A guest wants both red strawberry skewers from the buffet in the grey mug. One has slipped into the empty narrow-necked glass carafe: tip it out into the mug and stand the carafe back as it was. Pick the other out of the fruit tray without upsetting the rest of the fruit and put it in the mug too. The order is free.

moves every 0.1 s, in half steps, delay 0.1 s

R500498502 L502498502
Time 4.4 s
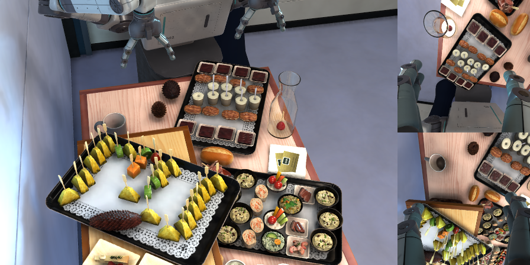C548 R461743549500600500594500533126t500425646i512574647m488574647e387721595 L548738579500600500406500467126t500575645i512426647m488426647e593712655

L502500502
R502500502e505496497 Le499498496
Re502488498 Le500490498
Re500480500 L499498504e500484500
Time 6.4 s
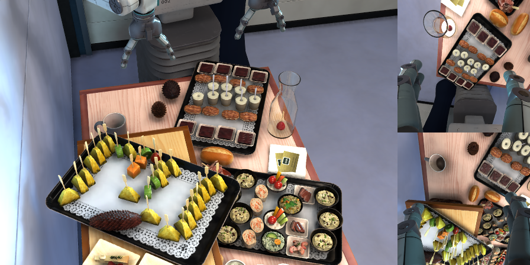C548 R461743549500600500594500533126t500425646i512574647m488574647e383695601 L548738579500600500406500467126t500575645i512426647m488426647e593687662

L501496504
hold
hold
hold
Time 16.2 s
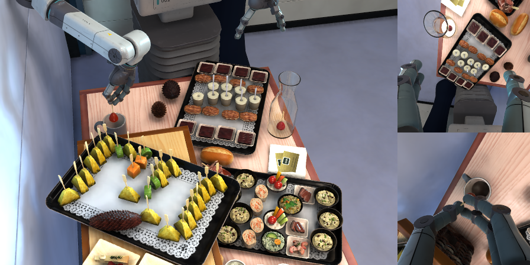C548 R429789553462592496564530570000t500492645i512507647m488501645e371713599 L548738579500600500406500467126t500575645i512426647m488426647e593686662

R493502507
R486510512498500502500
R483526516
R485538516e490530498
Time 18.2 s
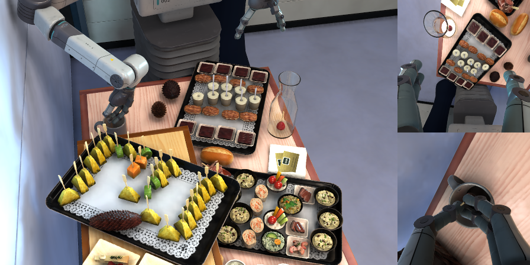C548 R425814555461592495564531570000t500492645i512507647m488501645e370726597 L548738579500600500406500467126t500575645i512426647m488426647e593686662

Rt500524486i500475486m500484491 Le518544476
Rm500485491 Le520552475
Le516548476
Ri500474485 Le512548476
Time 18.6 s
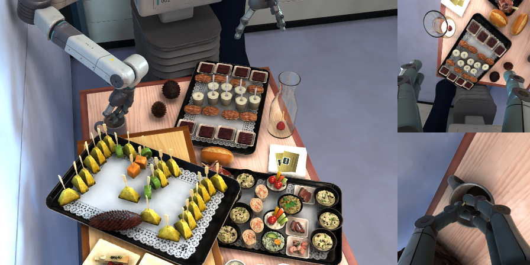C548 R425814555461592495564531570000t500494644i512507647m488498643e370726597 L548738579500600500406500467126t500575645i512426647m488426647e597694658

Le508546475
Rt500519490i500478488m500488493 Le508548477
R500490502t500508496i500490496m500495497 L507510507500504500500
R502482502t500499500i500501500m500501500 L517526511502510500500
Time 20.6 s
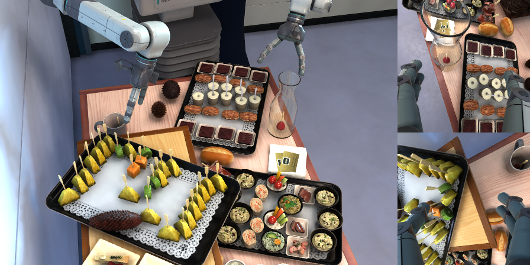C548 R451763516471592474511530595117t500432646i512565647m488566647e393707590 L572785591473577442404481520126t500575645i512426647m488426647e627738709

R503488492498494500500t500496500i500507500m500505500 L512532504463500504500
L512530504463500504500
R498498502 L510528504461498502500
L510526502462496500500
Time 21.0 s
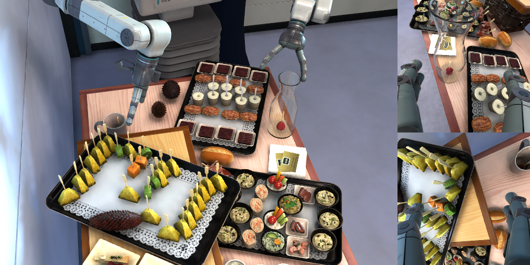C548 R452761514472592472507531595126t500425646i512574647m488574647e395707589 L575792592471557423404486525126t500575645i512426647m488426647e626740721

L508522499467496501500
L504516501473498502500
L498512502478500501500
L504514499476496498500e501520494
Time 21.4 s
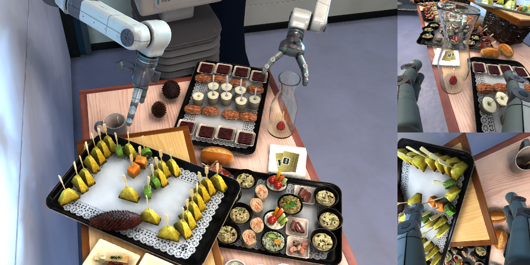C548 R452761514472592472507531595126t500425646i512574647m488574647e395707589 L577796591473539412404491526126t500575645i512426647m488426647e626741725

L509520497472492500500e500526488
L509524497468492499500e501530482
L506520499466492499500e502526476
L504520501472494500500
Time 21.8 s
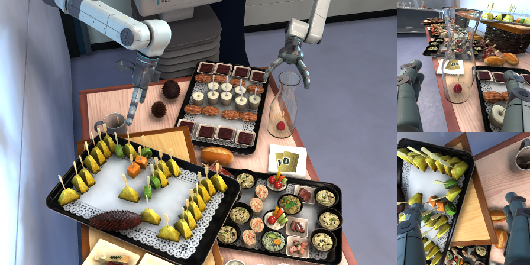C548 R452761514472592472507531595126t500425646i512574647m488574647e394707589 L579800590477519405403497523126t500575645i512426647m488426647e626745724

L502510498480496501500
L500504500488498500500
L500500502
hold
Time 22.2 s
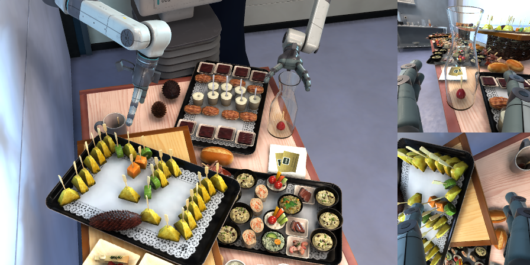C548 R452761514472592472507531595126t500425646i512574647m488574647e395707589 L579803590479506402402500521126t500575645i512426647m488426647e626749720

hold
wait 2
R496498501 L498494500
hold
R498498502
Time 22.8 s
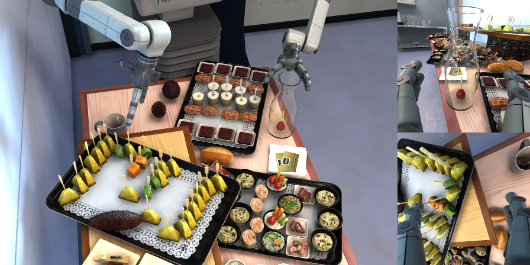C548 R452761514472592472507531595126t500425646i512574647m488574647e394707589 L579803590479506402402500521126t500575645i512426647m488426647e626750720

L498496502
hold
Lt500498500i500502500m500502500
L497500495t500495500i500505500m500505500
L494506487t500495500i500505500m500505500
L492514470500498500500t500496500i500504500m500504500
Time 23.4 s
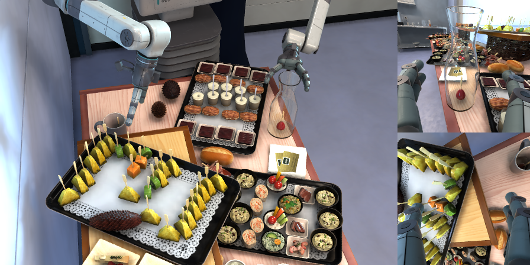C548 R452761514472592472507531595126t500425646i512574647m488574647e394707589 L579803589479506402402500521125t500572646i512430647m488430647e626750719

L491522454t500496500i500504500m500504500
L487528441i500504500m500504500
L486532437t500497500i500504500m500504500
L485532439t500497500i500504500m500504500
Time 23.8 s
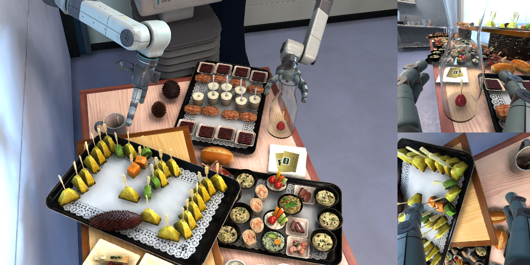C548 R452762514472592472507531595126t500425646i512574647m488574647e394707589 L577809578480506402402500520115t500567646i512435647m488435647e625756710

L487528443t500497500i500504500m500504500
L489522452t500497500i500504500m500504500
L492518460t500497500i500504500m500504500
L494512475t500497500i500504500m500504500
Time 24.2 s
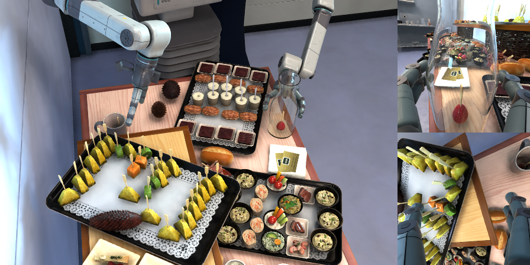C548 R452761514472592472507531595126t500425646i512574647m488574647e394707589 L575815566480506402402500520106t500563646i512440647m488440647e622764698

L496506485t500497500i500504500m500504500
L497502493t500497500i500504500m500504500
Lt500497500i500504500m500504500
Lt500497500i500504500m500504500
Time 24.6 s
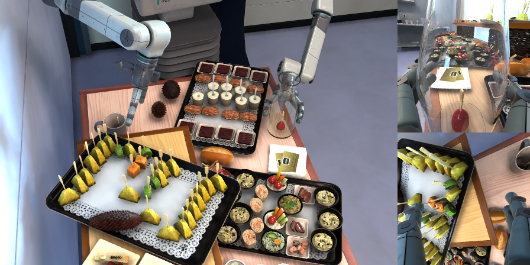C548 R452761514472592472507531595126t500425646i512574647m488574647e394707589 L574817563480506402402500520097t500559646i512445647m488445647e621767694

Lt500497500i500504500m500504500
Lt500496500i500504500m500504500
Lt500496500i500504500m500504500
Lt500496500i500505500m500505500
L499496504t500496500i500505500m500505500
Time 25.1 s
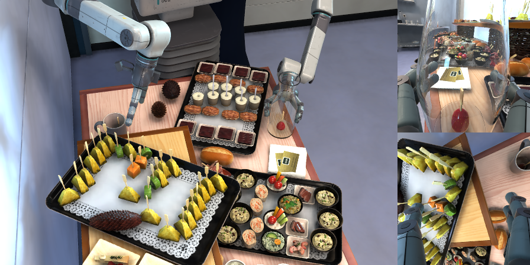C548 R452761514472592472507531595126t500425646i512574647m488574647e394707589 L574817563480506402402500520088t500554646i512450647m488450647e621767694

Lt500501500i500505500m500499500
Lt500492500i500506500m500506500
Lt500479499i500514499m500516499
Lt500467496i500523498m500525498
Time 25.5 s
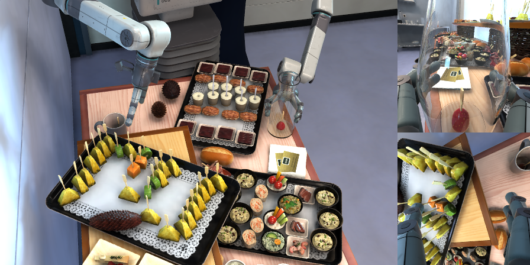C548 R452761514472592472507531595126t500425646i512574647m488574647e394707589 L574817563480506402402500520082t500552646i512453647m488452647e621767694

Lt500469495i500524497m500525497
Lt500470495i500527496m500528496
Lt500472496i500528496m500529496
hold
Li500527497
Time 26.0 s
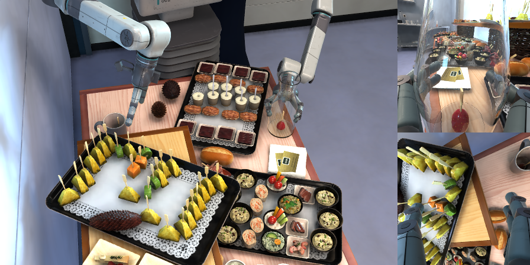C548 R452761514472592472507531595126t500425646i512574647m488574647e394707589 L574817563480506402402500520076t500547644i512454646m488454646e621767694

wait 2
L500484502
L498466502
L494434501500504502500
L486410502504508503500e515460510
L477394504505514505500e517448511
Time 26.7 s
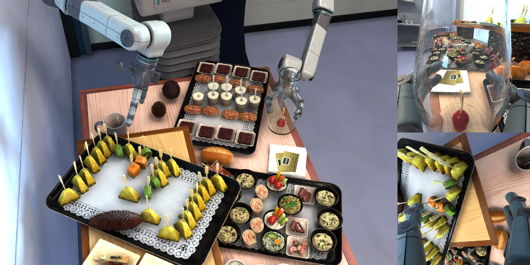C548 R452762514472592472507531595126t500425646i512574647m488574647e394707589 L574811563479507402402499521074t500546644i512456646m488455646e622764696

L467394505507520509500
L458402508510522512500
L448412508512520512500
R498498502 L438430510514518514500
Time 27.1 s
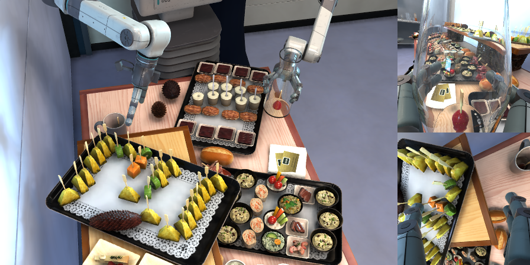C548 R452761514472592472507531595126t500425646i512574647m488574647e394707589 L567790564466509406406491533074t500546644i512456646m488455646e626753699

L423446512514518516500
L410466516515518519500
L400482519519516519500
L393492522519514521500
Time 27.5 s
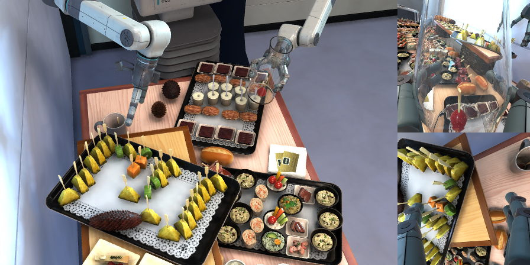C548 R452761514472592472507531595126t500425646i512574647m488574647e394707589 L552779567453513413413476543074t500546644i512456646m488455646e626744695

L389498523521514521500
L389498521519514521500
L389496521519514521500
L389498523519514523500
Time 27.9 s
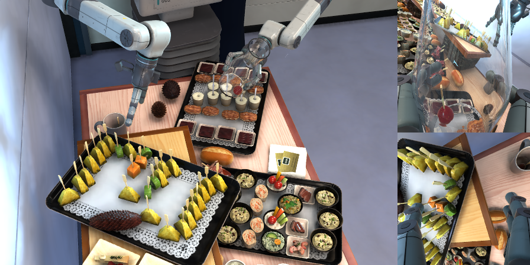C548 R452761514472592472507531595126t500425646i512574647m488574647e394707589 L529779571442517421423456547074t500546644i512456646m488455646e624751687

L387494523519514523500
L391498523519514521500
L391498523519514521500
L389498523519514521500
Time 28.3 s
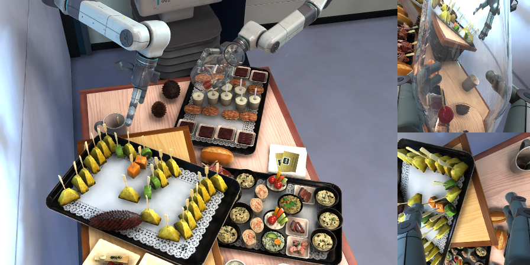C548 R452762514472592472507531595126t500425646i512574647m488574647e394707589 L505780575431517430437438547074t500546644i512456646m488455646e617766678

L391498521519514521500
L391498523521514521500
L393498522521512521500
L395498522519512523500
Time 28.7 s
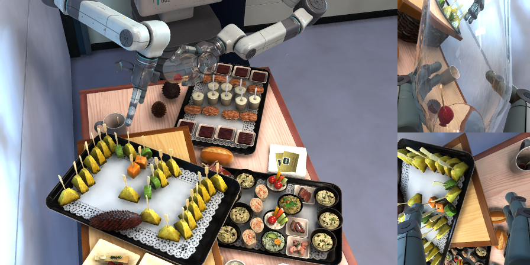C548 R452762514472592472507531595126t500425646i512574647m488574647e394707589 L481780579421514440454422542074t500546644i512456646m488455646e605778667

L393502524519514523500
L393504524519514521500e435518449
L393506524519514521500e441492438
L391508525519514523500e447446413
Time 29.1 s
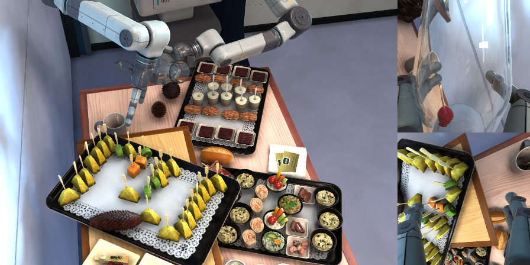C548 R452762514472592472507531595126t500425646i512574647m488574647e394707589 L458782583414508450472410534074t500546644i512456646m488455646e590787658

L397514524519512523500e447416401
L401520525517512521500e432430415
L401524527517512521500e417458436
L400524529517512521500e406482453
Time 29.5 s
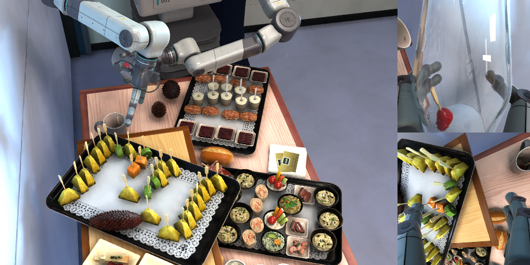C548 R452762514472592472507531595126t500425646i512574647m488574647e394707589 L434785588409498459492403523074t500546644i512456646m488455646e577775640

L401524527517512521500e400494464
L411522525515510519500e408506480
L422520522514508516500e416512491
L449512516508506511500e440508497
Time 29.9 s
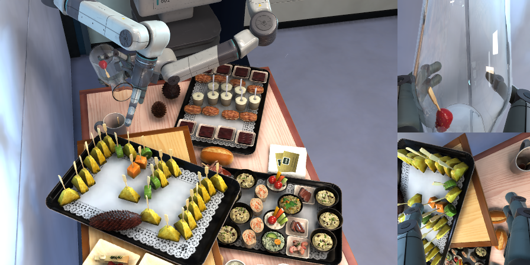C548 R452762514472592472507531595126t500425646i512574647m488574647e394707589 L413791593407487466509401511074t500546644i512456646m488455646e556774632

L468504511505504507500
L489498504504502503500
L497496504
hold
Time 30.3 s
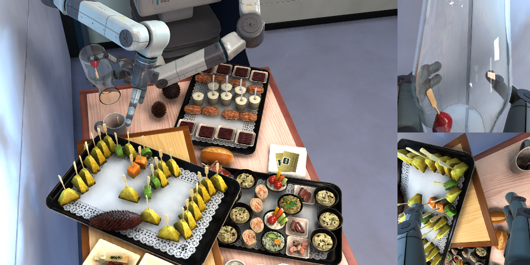C548 R452762514472592472507531595126t500425646i512574647m488574647e395707589 L405794596407483469516402507074t500546644i512456646m488455646e547776632

hold
hold
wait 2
L504496503
hold
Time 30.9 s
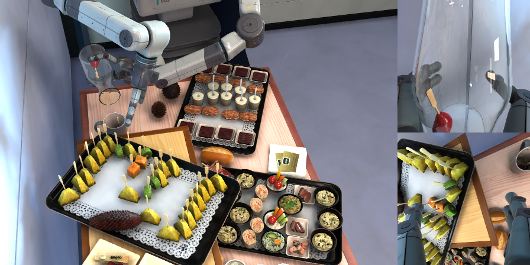C548 R452762514472592472507531595126t500425646i512574647m488574647e394707589 L405794595407483469516402506074t500546644i512456646m488455646e547776632

hold
hold
L502494502506500501500
L502492500512500504500
L505492497519498507500
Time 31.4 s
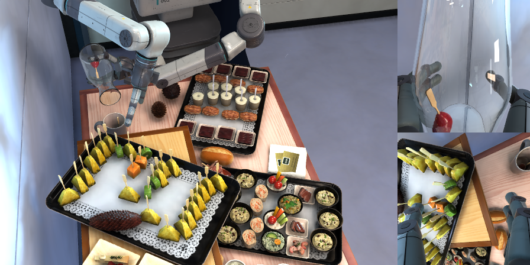C548 R452762514472592472507531595126t500425646i512574647m488574647e394707589 L405794595407483468517402503074t500546644i512456646m488455646e548776632

L507492491529498511500
L510492487534500513500
L511490483534500513500
L511482480534500513500
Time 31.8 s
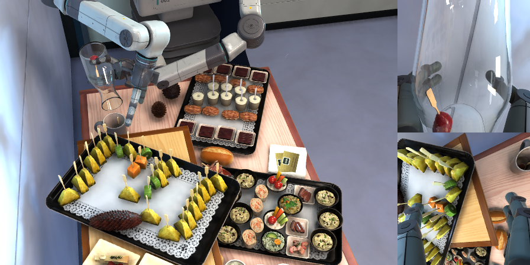C548 R452762514472592472507531595126t500425646i512574647m488574647e394707589 L406793592408482464526405483074t500546644i512456646m488455646e548777633

L512472476534500513500
L515464472534500513500
L515460470536500514500
L515460468534500513500
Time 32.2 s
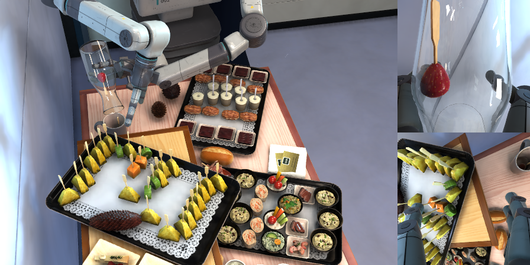C548 R452762514472592472507531595126t500425646i512574647m488574647e394707589 L409788586410482459535416459074t500546644i512456646m488455646e550776632

L515464466534500513500
L518468464532500513500
L517472466530498513500
L512478476523498510500
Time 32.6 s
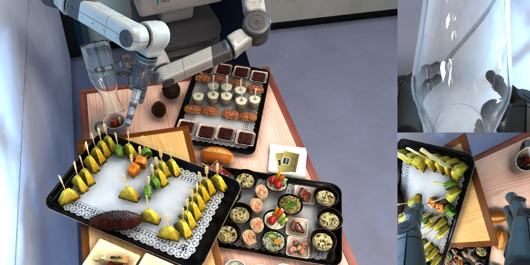C548 R452762514472592472507531595126t500425646i512574647m488574647e394707589 L412781578412484455543433440074t500546644i512456646m488455646e552772631

L508486487515500504500
L505490495
L502494500502500500500
hold
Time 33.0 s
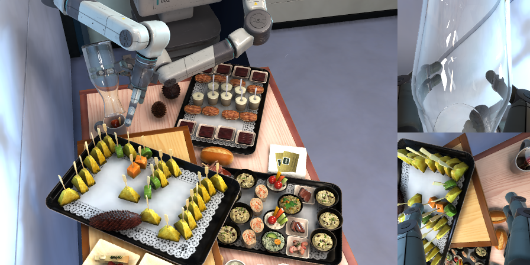C548 R452762514472592472507531595126t500425646i512574647m488574647e394707589 L414780574413485453546440434074t500546644i512456646m488455646e553771630

hold
L501482504496500497500
L501468504492500497500
L504450503487500494500
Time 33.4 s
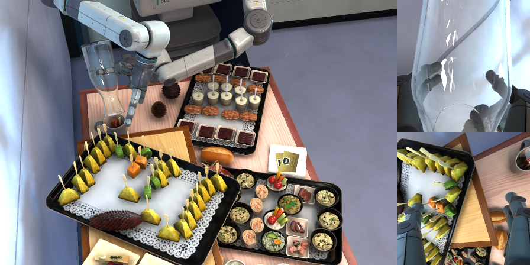C548 R452762514472592472507531595126t500425646i512574647m488574647e394707589 L414778574413484454545439435074t500546644i512456646m488455646e553771630

L507440505480500489500
L517446507474500484500
L527464508473498482500
L537482510471496479500
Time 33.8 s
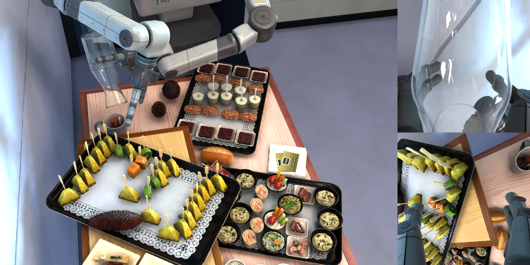C548 R452762514472592472507531595126t500425646i512574647m488574647e394707589 L416768575411485456539425446074t500546644i512456646m488455646e556767629

L543496513471496477500e542486505
L545502513470496475500e543488507
L545504513470496475500
L546506515470496475500
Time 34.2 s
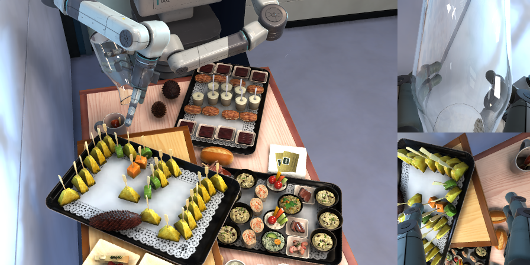C548 R452762514472592472507531595126t500425646i512574647m488574647e394707589 L425768576411491456526410466074t500546644i512456646m488455646e565766631

L546504513470494475500
L551504512470494475500
L555502511471494475500
L566500506472494473500
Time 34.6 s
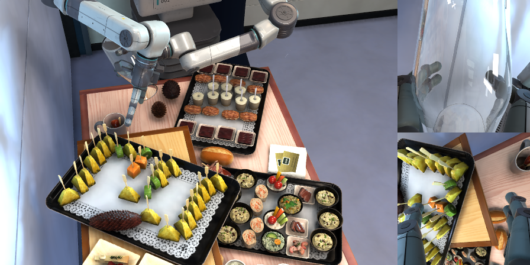C548 R452762514472592472507531595126t500425646i512574647m488574647e394707589 L434771578411496454512402485074t500546644i512456646m488455646e575766635

L576500504472492471500
L587500499474492472500
L598500497476490472500
L604502494476490472500e565436538
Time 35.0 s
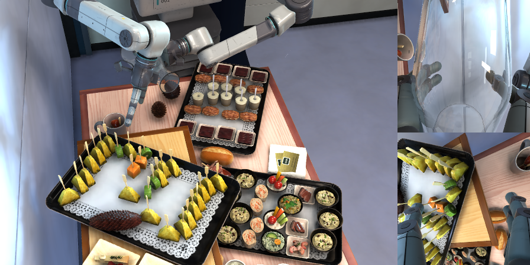C548 R452762514472592472507531595126t500425646i512574647m488574647e394707589 L453772578415505448489401508074t500546644i512456646m488455646e588752637

L608500493476490470500e562438544
L607498490476488470500e559448550
L609500491476488470500e554456553
L609500489476490470500e550460556
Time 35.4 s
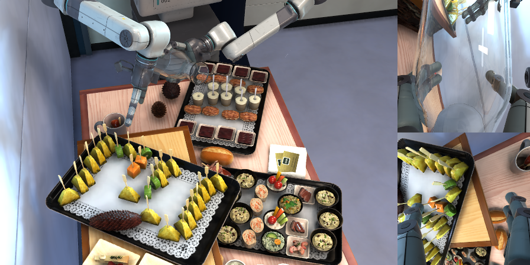C548 R452762514472592472507531595126t500425646i512574647m488574647e394707589 L476774575421513440467409524074t500546644i512456646m488455646e602738647

L611502491476490470500e545468560
L611500489476488470500e545474564
L609500491476488470500e541480563
L607500490478488470500e537486562
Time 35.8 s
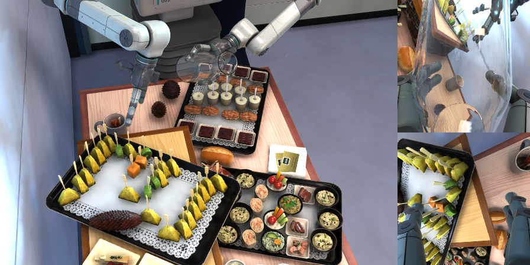C548 R452762514472592472507531595126t500425646i512574647m488574647e394707589 L501775572430517431446424536074t500546644i512456646m488455646e613730660

L607502490478488470500e533492562
L607502490476488470500e527494559
L607500490476490472500e524496556
L605500490478490472500e518498551
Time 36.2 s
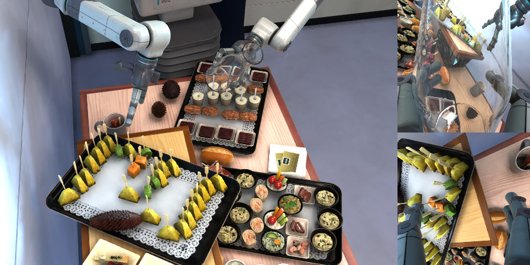C548 R452761514472592472507531595126t500425646i512574647m488574647e394707589 L524776569440518422428445542074t500546644i512456646m488455646e620728674

L609504489478488470500e517500549
L603502490476488470500e513514545
L603510490478488470500e513524545
L595516491480486475500e509522534
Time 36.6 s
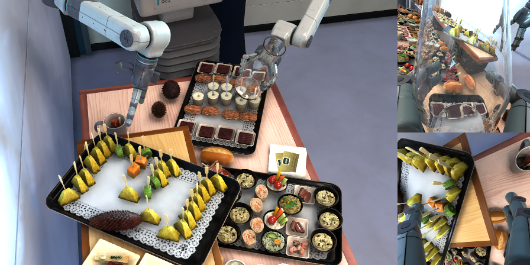C548 R452762514472592472507531595126t500425646i512574647m488574647e394707589 L548778567451515414415469543074t500546644i512456646m488455646e625730687

L584532493481484477500e504522515
L568552494485484479500e502534502
L556564495489482482500e499542494
L545580497490480486500e495548481
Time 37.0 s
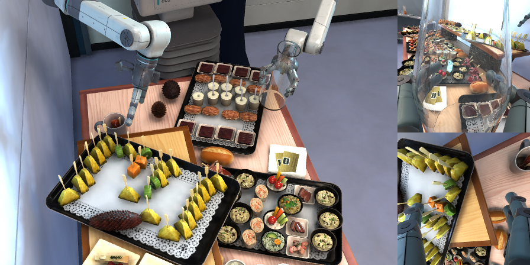C548 R452762514472592472507531595126t500425646i512574647m488574647e394707589 L565787564463511408407489536074t500546644i512456646m488455646e626735692

L533586497492478489500e491550468
L525588498493480491500e488548462
L518584501495486493500e486544461
L510566502497492495500e485536465
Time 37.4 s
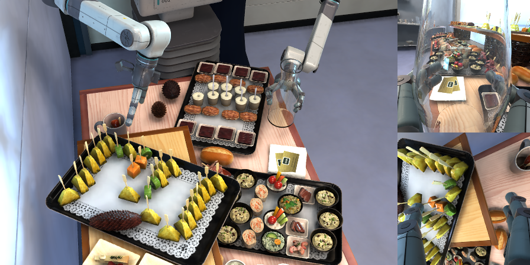C548 R452762514472592472507531595126t500425646i512574647m488574647e394707589 L573806563477507403403499523074t500546644i512456646m488455646e625746688

L502550502
L500530502
L498514502
L498502502502498500500
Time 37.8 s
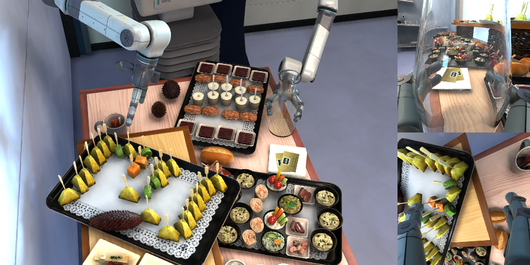C548 R452761514472592472507531595126t500425646i512574647m488574647e394707589 L574817563480506402402500521074t500546644i512456646m488455646e622751683

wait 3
L500500502t500478499i500519498m500519498
Lt500493500i500507500m500507500
Lt500501500i500499500m500499500
hold
